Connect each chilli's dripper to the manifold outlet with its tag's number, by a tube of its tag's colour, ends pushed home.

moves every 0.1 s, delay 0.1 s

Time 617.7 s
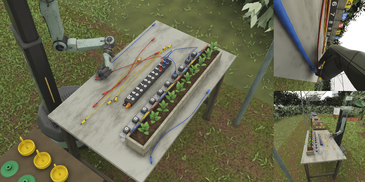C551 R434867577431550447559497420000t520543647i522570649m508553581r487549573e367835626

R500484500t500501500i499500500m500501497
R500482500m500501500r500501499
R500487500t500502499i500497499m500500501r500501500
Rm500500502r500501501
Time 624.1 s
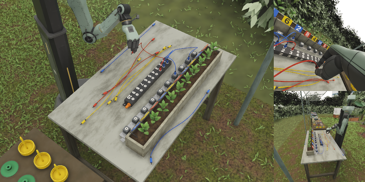C551 R493825598495597477543481412000t519544648i521570650m508553578r486551569e417834647

R490500493 B512500500
R491500494 B511500500
R492500495 B510500500
R493500495 B509500500
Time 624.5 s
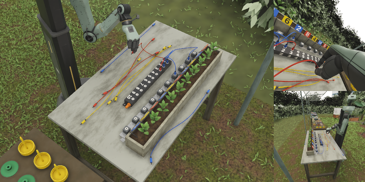C551 R493825598495597477543481412000t520544648i521570650m508553579r486551570e419834650

R494500495 B508500500
R494500496 B507500500
R495500497 B506500500
R496499498 B505500500
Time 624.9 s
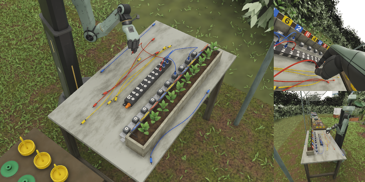C551 R493825598495597477543481412000t520544648i521570650m508553579r486551570e419834651

R497499498 B504500500
R498500499
B501500500
hold
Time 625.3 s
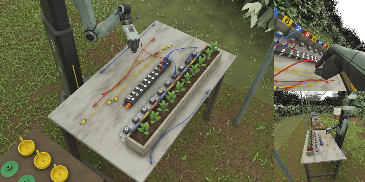C551 R493825598495597477543481412000t520544648i521570650m508553579r486551570e420834652

Rt500505498
R500500500
hold
hold
